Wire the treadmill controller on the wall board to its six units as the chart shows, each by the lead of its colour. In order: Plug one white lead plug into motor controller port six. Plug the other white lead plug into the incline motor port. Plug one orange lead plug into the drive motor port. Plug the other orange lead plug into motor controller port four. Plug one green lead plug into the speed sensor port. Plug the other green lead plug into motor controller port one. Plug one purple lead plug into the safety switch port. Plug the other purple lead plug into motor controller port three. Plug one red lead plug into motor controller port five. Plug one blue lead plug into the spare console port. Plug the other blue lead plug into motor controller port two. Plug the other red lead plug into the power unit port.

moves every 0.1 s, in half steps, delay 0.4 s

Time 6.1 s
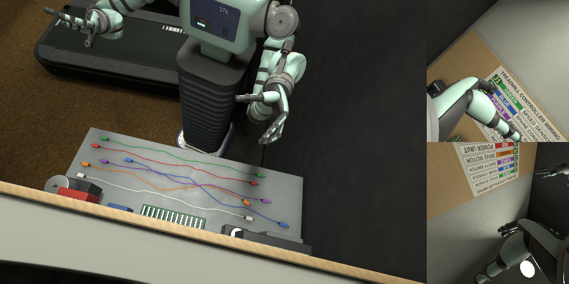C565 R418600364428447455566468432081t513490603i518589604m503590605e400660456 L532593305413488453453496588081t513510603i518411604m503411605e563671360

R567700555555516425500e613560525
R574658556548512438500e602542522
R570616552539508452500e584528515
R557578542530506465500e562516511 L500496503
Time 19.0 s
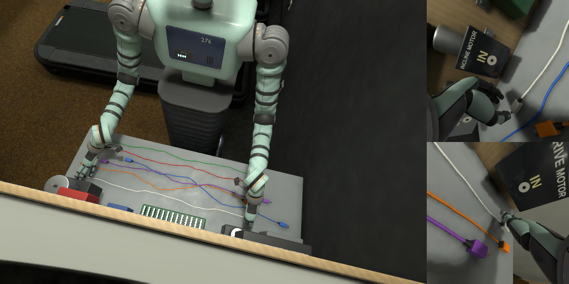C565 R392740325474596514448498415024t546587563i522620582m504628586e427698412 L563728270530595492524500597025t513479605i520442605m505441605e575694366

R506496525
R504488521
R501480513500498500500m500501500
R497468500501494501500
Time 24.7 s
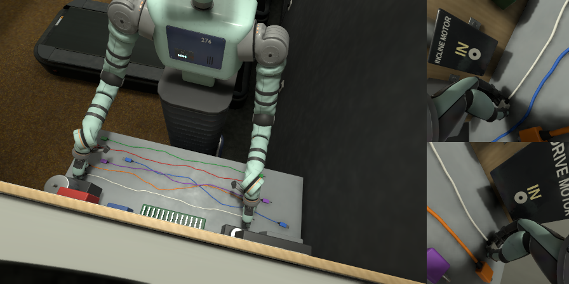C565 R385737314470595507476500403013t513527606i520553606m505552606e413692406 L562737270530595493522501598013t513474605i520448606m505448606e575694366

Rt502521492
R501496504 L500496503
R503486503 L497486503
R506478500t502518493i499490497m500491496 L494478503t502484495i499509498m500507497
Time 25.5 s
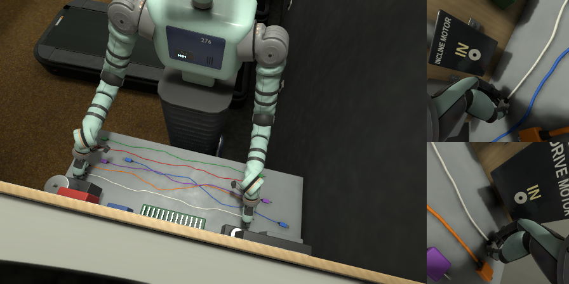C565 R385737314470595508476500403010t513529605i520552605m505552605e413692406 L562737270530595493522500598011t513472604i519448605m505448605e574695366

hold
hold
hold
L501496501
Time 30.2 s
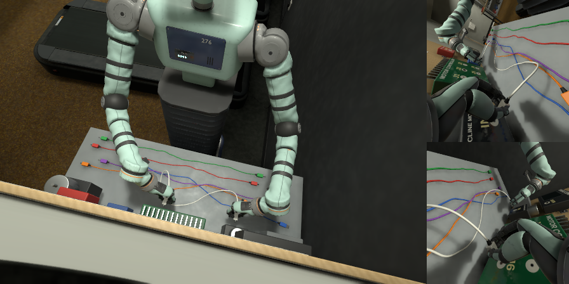C565 R478716284494595470598500478011t513528605i520552606m506552606e427678366 L546718271494595469598500482011t513472605i521448606m505448605e592678347

R496498484 L494496480503504500500
R496496487 L494496486
R496496490e497484486 L496494490
R497496492e491482486 L497494492
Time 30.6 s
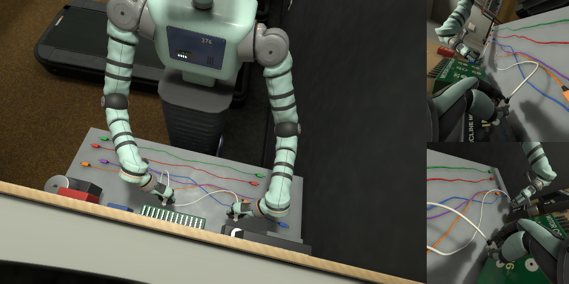C565 R477716283494595469598500479011t513528605i520552606m506552606e427678365 L546718269494595469598500481011t513472605i521448606m505448605e591678346

Rt501517494i499491497m499492496 Lt501486495i498509497m500507497
Rt501519493i499490497m499491496 Lt501484494m500508496
Rt501520492i499489496m499490495 Lt501482493i498510496m500509496
Rt501521492i498489496 Lt501481493i498511496
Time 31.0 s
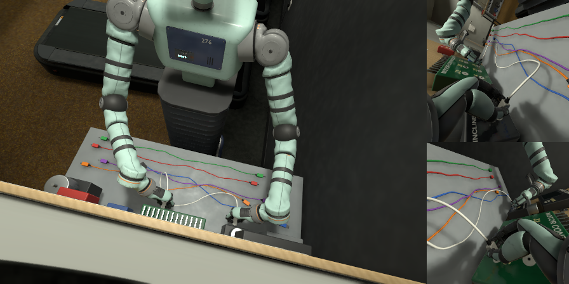C565 R477716279494595468598500481011t513528605i520552606m506551606e428675363 L545718266494595471598500480011t513472605i521448606m505448605e588675342

Rt501524489i497487495m499488494 Lt501478491i498513495m499511495
R496498496t503532484i497483493m499484492 L499498496497500500500t503470485i497517493m498515492
R491500492497500500500t503533483 L497500492t503469484
R487500482i497482492m500483491 L497502480t503468484i496518493m499516492
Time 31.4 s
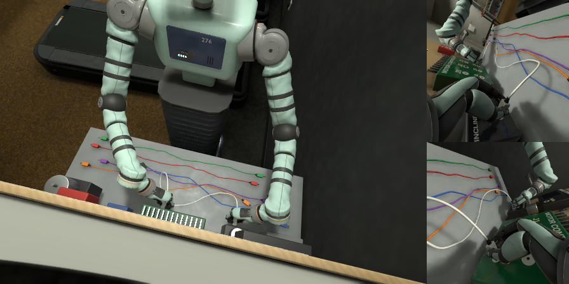C565 R477716279494595468598500481010t514528605i521552606m505551606e427674361 L545718265494595470598500480011t514472605i520449606m506448605e587675341

R484502473500500500500 L497502472i495518492
R487502476 L498500476
L498504482
R487502485t503533482m503485492
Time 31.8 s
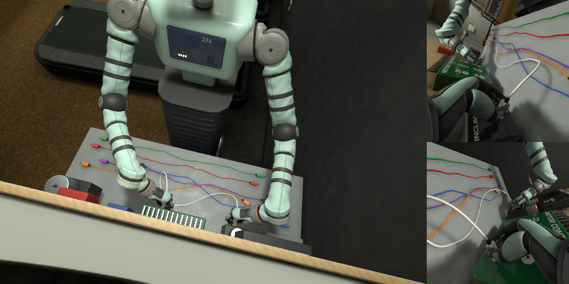C565 R476716279494594467598500481010t514529605i522551606m504551606e427674361 L545718265493595470598500479010t514471604i522449605m504449605e587675340

hold
hold
R494498492 L499500493
R499496499t502526488i497486495m504487494 L497496500t499476490i498514495m496514494
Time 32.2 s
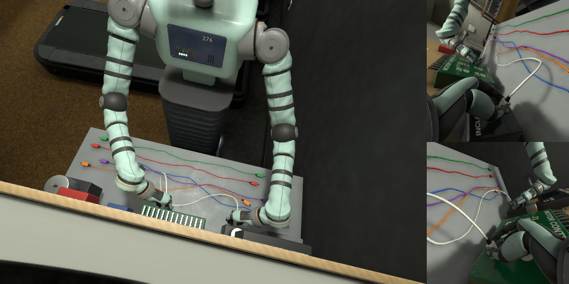C565 R476716277494594467598500482009t514529605i521551605m501550605e429672359 L545718263493595469598500479010t515470604i519448606m509448605e585673338

R500496500t501509497i499495499m502496499 L499496501t500491497i500505498m498504498
Rt500499500i500501500m500501500 Lt500501500i500499500m501499500
Ri500502500m498501500 Li500498500m501498500
Rt499499500i500502500m498502500 Lt500501500i499498500m501498500
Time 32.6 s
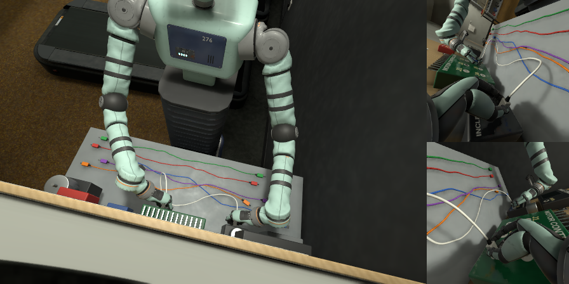C565 R476716277494594468598500482009t514529605i521552605m500551605e429672359 L545718263493595469598500479010t516471604i519448606m509448605e585673338

Rt500499500i500502500m499502500 Lt499501500i500498500m501498500
Rt499494499i500505500m499507500 Lt499506500i500495500m501495500
Rt499492499m501510500 Lt497508500i500496500m499496500
Rt499494499m503512500 Lt497506500m498497500
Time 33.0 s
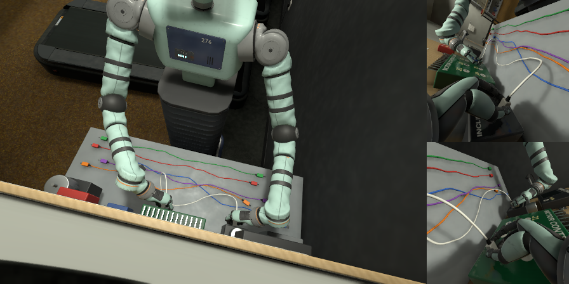C565 R476716277494594468598500481014t515526605i521554606m501552605e428673360 L545718263494595469598500479014t516473605i519446606m509446605e586674339

Rt499498500i499501500m503511501 Li500499500
Rm504506500 Lt499500500m499500500
Rm503498500 Lm498500500
Rm501494500
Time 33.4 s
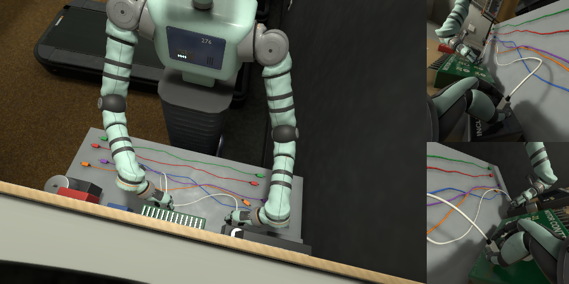C565 R476716277494594467598500481024t514521604i521558606m501557604e428673360 L545718263494595469598500480024t515478605i520442606m508442605e586674339

Rm500493501
R499494504 L497494503
R500476511m500498500 L499480507
R503456525499504501500 L501464516
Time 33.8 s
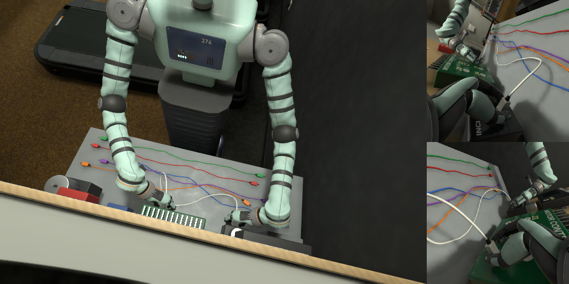C565 R476716277494594467598500481028t513520605i520558606m506564605e428673360 L545718263494595469598500480025t513480605i520441606m506441605e586674339

R507450549496514501500 L506458531497494500500
R510454569492526503500 L509456548494488500500
R505462578490532501500 L510460564490484501500e543524562
R490472575490534501500e488540561 L510468569490478501500e539528572
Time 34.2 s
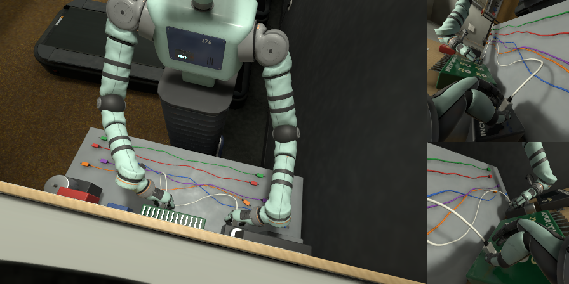C565 R476713278493594467598500480025t513520605i520558606m505558605e427673361 L545715264494595469598500480025t513479605i520441606m505441605e587674340

R464482562494536503500 L512478559493474501500
R438492551496538501500 L513488544494474500500
R418500540499538501500 L511492534496474501500
R403504533500536503500 L510494527496472501500
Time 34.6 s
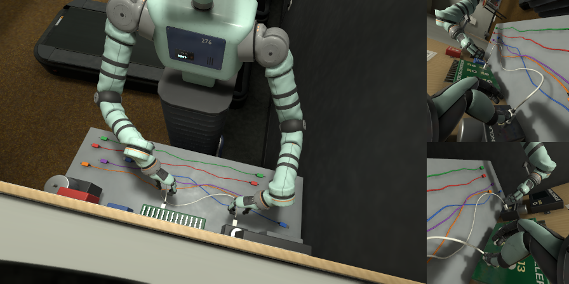C565 R478705291486592464593500464025t513520605i520558606m505558605e420679370 L547708273496593464599499488025t513479605i520441606m505441605e596677350

R397504533500536503500 L510496521497472500500
R397504533499538501500e473512564 L511498520499472499500
R397506533500538503500e478510562 L513500515499472499500
R397506533500538503500e476504558 L513502513497472500500
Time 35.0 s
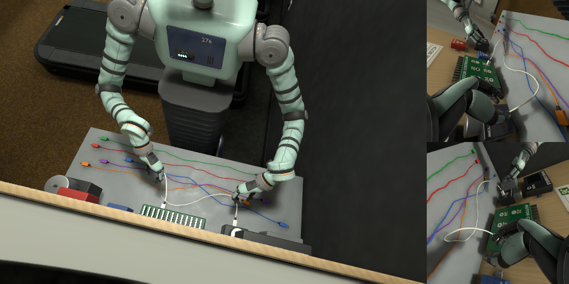C565 R463703304474591467578500437025t513520605i520558606m505558605e415686384 L551704284505591459599500511025t513479605i520441606m505441605e602681363

R395506532500538503500e478500557 L511504511499472499500
R395506532500536503500e482498552 L511508508499472499500
R397506530500536503500 L510512507500472500500
R398510532499538501500 L510516507501472501500
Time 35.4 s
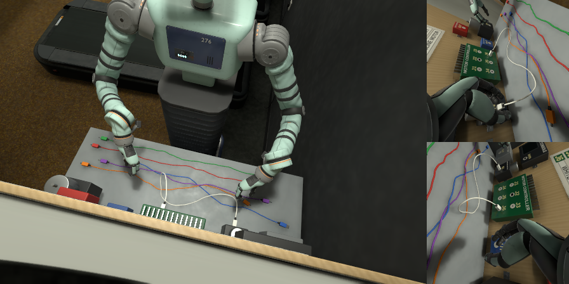C565 R440704311465590475557500418025t513520605i520558606m505558605e408688398 L554705287514591460595500533025t513479605i520441606m505441605e603685370

R403518527500538500500 L510520504501472501500e468522521
R410528520500538497500 L510526501503472503500
R419538513500538494500 L508534500504472504500
R427548509500538492500 L510542496504472504500
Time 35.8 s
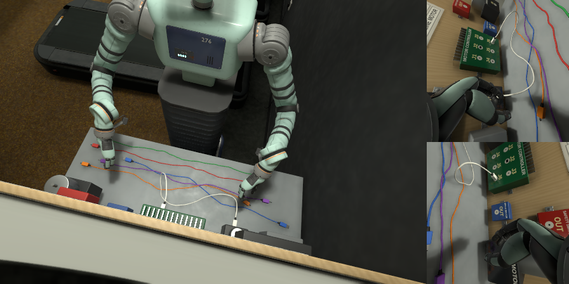C565 R417706318459590485533499405025t513520605i520558606m505558605e404687410 L557708289522591464585500553025t513479605i520441606m505441605e599688376

R435556506500536489500 L510548493506474506500
R442560502501534487500 L507552490507476507500
R456554499501528490500 L506544491506482506500
R467540499500520494500 L503532494504488504500
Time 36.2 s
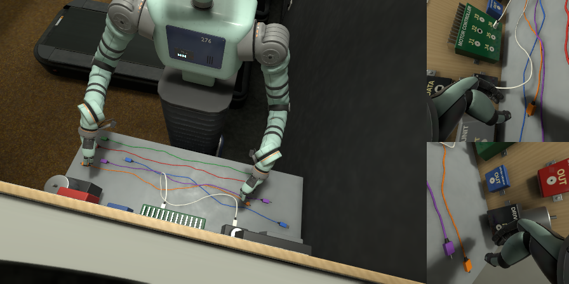C565 R398713323460592497504499400025t513520605i520558606m505558605e403687417 L559715289526592472572501570025t513479605i520441606m505441605e592693380

R483522500499512496500 L503516497503494503500
hold
hold
hold
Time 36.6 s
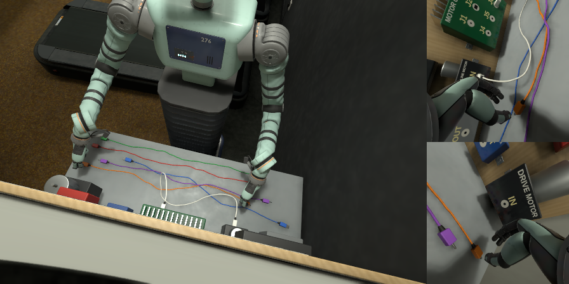C565 R387726323469595506481500402025t513520605i520558606m505558605e406689417 L560726287526595481559500580025t513479605i520441606m505441605e587695381

hold
hold
R500496503
L503496503
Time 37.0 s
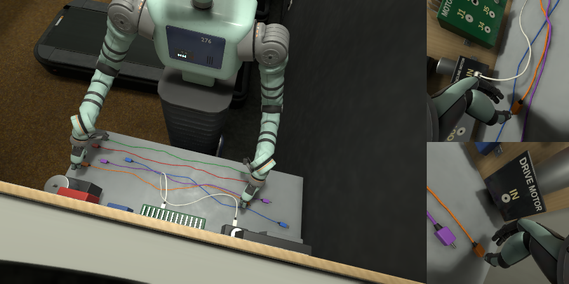C565 R386728323470595507478500403025t513520605i520558606m505558605e407690416 L561728286525595482558500581025t513479605i520441606m505441605e586695381

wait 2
R501496501
hold
R501506501500498500500 L499506501499498501500
R501522501 L499522501
R501532501500498500500 L500532503
R501530501 L501532501
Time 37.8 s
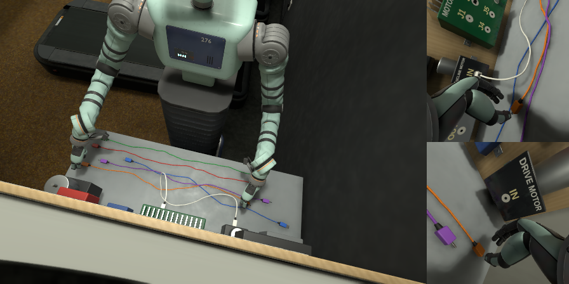C565 R386728323470595507478500403025t513520605i520558606m505558605e407690416 L561727287525595482558500581025t513479605i520441606m505441605e586695381

R501524501500498500500 L500526500
R501520501 L499520501
R500514503t500505500i500494500m500495500 L500514503t499494500i500507500m500505500
R500506503 L501506501
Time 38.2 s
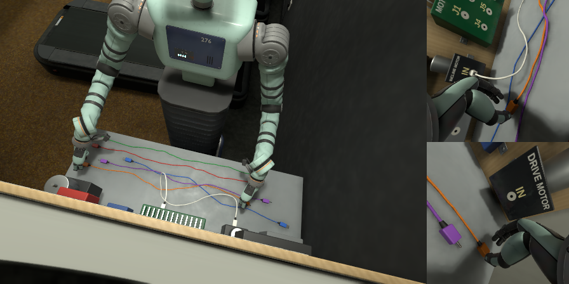C565 R386732323470595506479500402025t513520605i520558606m505558605e407690416 L561732287525595482557500582025t513479605i520441606m505441605e585696382

Rt500505500i500494500m500495500 Lt500494500i500507500m500505500
Rt500504500i500493499m500495500 Lt500494500i500508499m500505500
Rt499504500i500493499m500495500 Lt500494500i500508499m500505500
Rt499505500i500493499m500495500 Lt500499499i500503499m500503500
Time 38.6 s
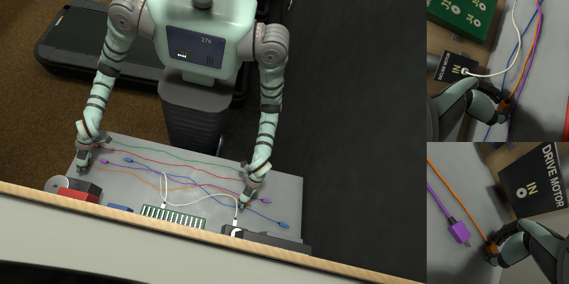C565 R386738323470595506480500402024t513521605i520558606m505557605e408690416 L560738287525595482557500582024t513479605i520442606m505442605e585696382

Rt500505498i500498499m500499499 Lt501491497i500505498m500503498
Rt501512496i499495498m500496498 Lt502484494i499508497m500505497
Rt502519493i498492497m500493496 Lt502478492i498511496m499508496
Rt502519493i498491497m499492496 Lt502480492
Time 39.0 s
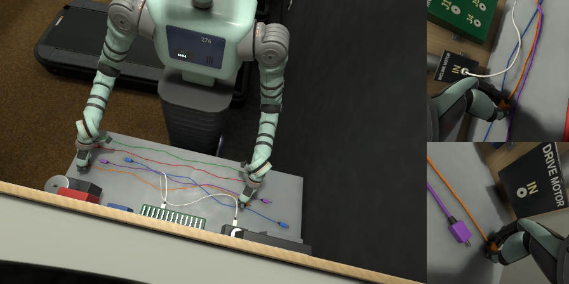C565 R386738323470595506480500402014t513525605i520552606m505552605e408690416 L560737286525595482558501582013t513473605i520448606m505448606e585696382

Rt502519493i498490497m499491496
hold
R501496501 L501494501501498499500m500509496
R504486501 L499486504
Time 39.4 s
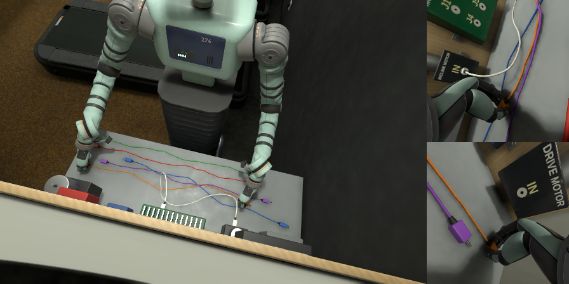C565 R386738323470595506480500402011t513527604i520551605m506551605e408690416 L560738286525595482557501582011t513472604i520449606m505448605e585696382

R507478501t502515495i499491497m500492497 L496478504t502484495i499510497m500507497
R508476500t502513496i499492497m500494497 L494476506t502487496i499509497m500506497
R506480500 L497480506
hold
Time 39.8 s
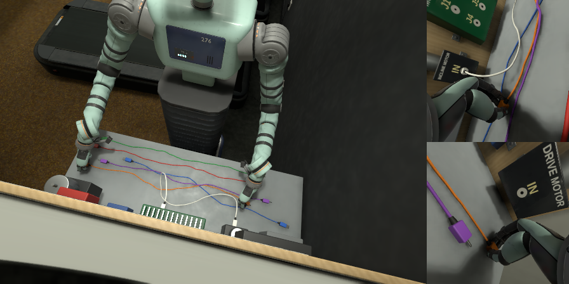C565 R386738323470595506480500402011t513527604i520551606m505551605e408690416 L560737287525595482557500582011t512471604i519448606m505448605e585696382

R501494501i499493498
hold
hold
R508474500501490501500 L493478504500506500500
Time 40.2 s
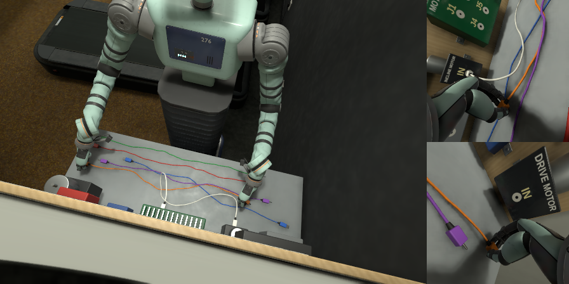C565 R387734323470595506480500402011t513527604i520551605m505551605e408690416 L559733288525595483557500582011t512472605i520449606m505448605e584696383

R517452500504480504500 L487456510500514500500
R518440501504472507500t501514495i499492497 L480442514499520499500
R518436501504466507500t502516494i499491497m500493497 L472434514496524499500t502484494e513496490
R517440503506464508500t502518494m500492497 L465434516496528499500t503482493i499510497m500507497e510496487
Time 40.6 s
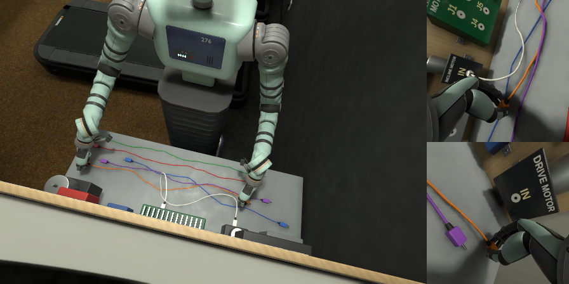C565 R388733323470595506480500402011t513527604i520551606m505551605e408690416 L559733288525595483557500582011t512472605i520449606m505448605e584696383

R516446504504466510500t502519493i498490496 L460438514497528497500t503480493m500508497
R513448504504466510500 L459444513496528496500
R513452504504464510500m499491496 L458450512494528497500i498511496
R511454506504464510500 L459454510494526497500m499509496
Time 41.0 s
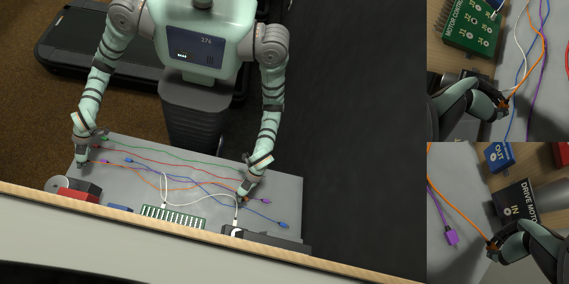C565 R391721322465593502500503400011t513527604i520550605m505551605e402687417 L555722290523595477568501573011t512472605i520449606m505448605e587695381

R510456504503466511500 L458456512494528497500
R510462504504466510500 L456460507494528497500
R510468504506466508500 L455468506497528497500
R510474501504464507500 L453476502499528499500t503483494i498509497m499507497e490492465
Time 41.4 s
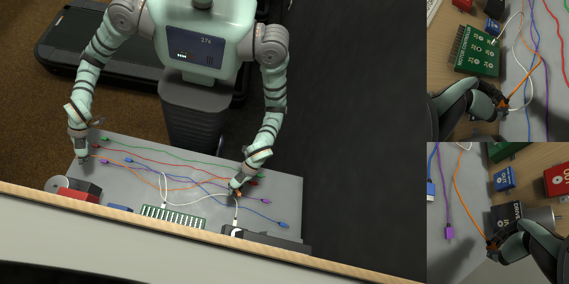C565 R394710323457590495527507404011t513527604i520550605m506551605e394680418 L545709292520593469582501557011t513472604i521449606m506448605e589693377

R511482500506464506500 L452484497500528500500t503481493i497510496m499508497e486492463
R510490499509466506500 L450496493503528500500t503486495i498508497m499506497e484490459
R510500496510466504500t503517494i498492497m499492497 L450506488506528500500t503485495i498509497e479490459
R513512493513466501500t503515495m499493497 L450518482508528503500t503483494m499507497
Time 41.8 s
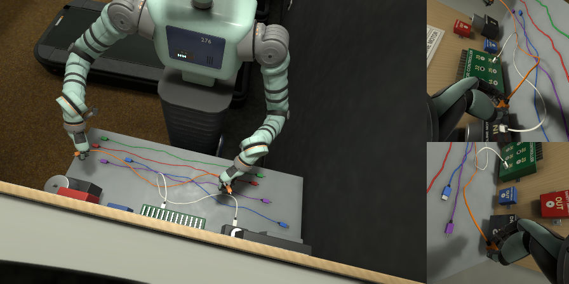C565 R396702323453587486551514415011t513527604i520550605m506551605e386672417 L535701294516591461593500538011t513472605i521449606m506448605e590691370

R511522489514466500500t502513496i499493498m499494498 L450528479511526503500t503481493i498511496m499508497
R511534486514466497500t502514495m499494497 L452534478510526501500t503480492
R511540483514466497500t501516494i499491497m499493497 L453536473510526501500m500508497
R508542477514468500500t502518493m499492496 L462536468508522503500
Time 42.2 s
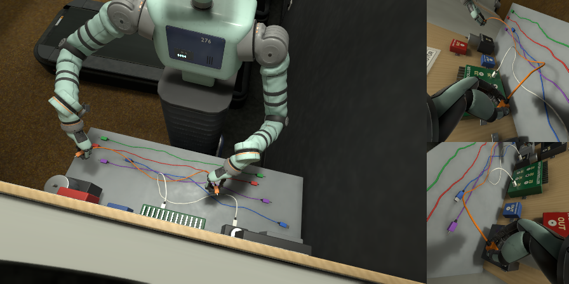C565 R398701322454586478571521433011t513527604i520550605m506551605e382667415 L523701292508592461599499517011t513472605i520449606m505448605e586689361

R506544469513468501500t502519493i498490496 L473532462506520503500
R503538463510472501500 L484526465501516501500
R497526463504480501500t501518493 L493518470500510500500
R498512479501488501500 L499508484
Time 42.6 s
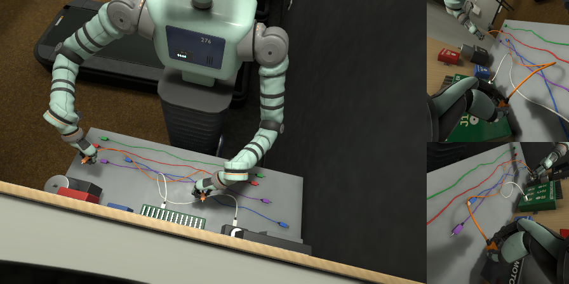C565 R401709318461589476586526457011t514527604i520551606m505550605e382666407 L511709287500595468600499496011t513472605i520449606m505448605e578686351

hold
Rt501516495i499491497m500494497 Lt502487495i499509497m500506497
Rt501513496i499493498m500495498
hold
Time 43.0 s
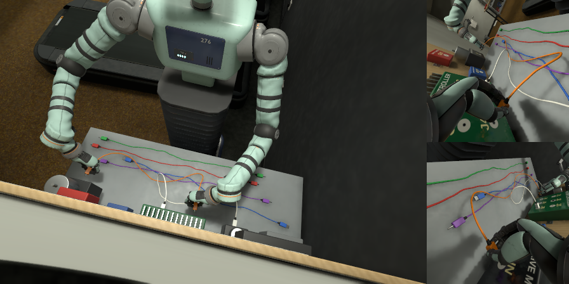C565 R400718310466591475593529478011t514527604i520551605m505550605e386668396 L507716279495596471599500484010t513472604i520449606m505448605e572683344

Lt502486495m499505498
L501498499
R503498500 L503498500
hold
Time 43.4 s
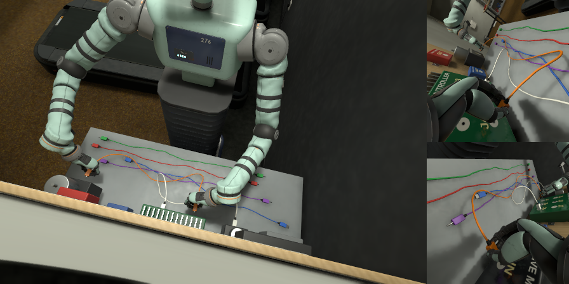C565 R400718310466591475593530479011t514527604i520551605m505550605e387668395 L506716278495596471599500484011t513472604i520449606m506449605e571683344

hold
hold
R500496492503496500500 L500498492500506500500
R496496482503494500500 L498498479500508500500
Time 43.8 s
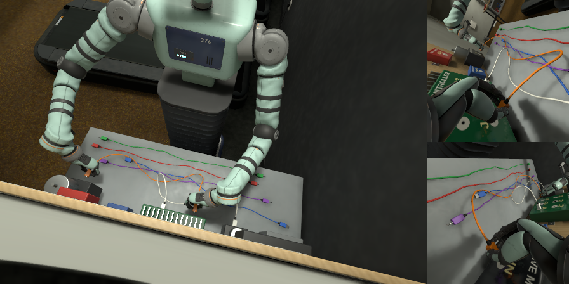C565 R400718309466591475593530479011t514527604i520551606m505551605e387668394 L507716278495596471599500484011t513472604i520449606m505448605e571682344

R497498480 L498498479500506500500
R499498484500498500500 L500496486
R499496490500498500500 L499494490
R500494492 L499496493
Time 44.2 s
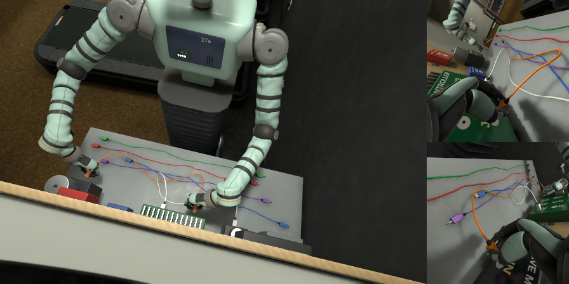C565 R400718308466591475594530481011t514527604i520551606m505551605e387668393 L506716277495596471598500482011t513472604i520449606m505448605e571682343

Rt500515495i498491497m500493497 Lt501485495
Rt500516495i498490497 L501498496t501483494i498510496m500506497
Rt500518493i498489496m500492496 Lt501481493i498511496m500507497
Lt501480493m500508497
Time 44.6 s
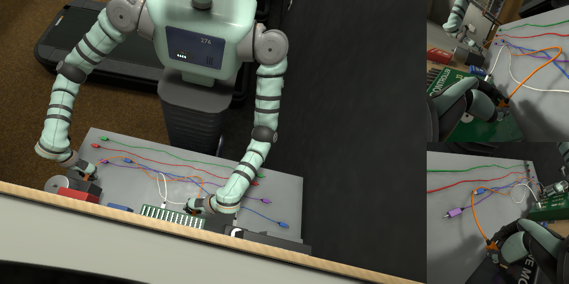C565 R399718304467591475594529483011t514527604i520551606m505551605e389667389 L506716273494596472598500479011t514472604i521449606m505448605e569679340

Rt500521491i498487495m499490495 Lt502477490i497513495m499509496
R499496496t502529486i497483493m499486493 L501498496t503469485i496517493m499513494
R496496490t502530485 L501500490t503468484i496518493m498514493
R493498482t502530485i497482492m499485492 L503502480499500501500
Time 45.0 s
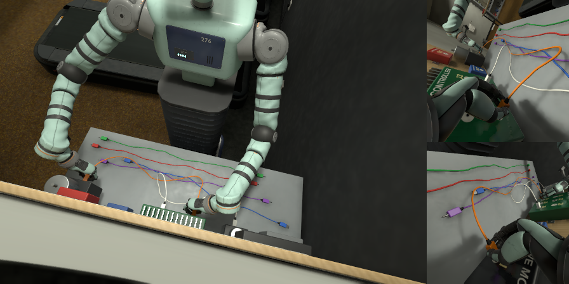C565 R399718304467591475594529483011t514528604i520551606m505551605e389667388 L506716273494596472598500479011t514472604i521449605m506449605e568679339

R490498473 L503502472i497519492
R490498476 L503502475
L503502480
R494498483499500501500
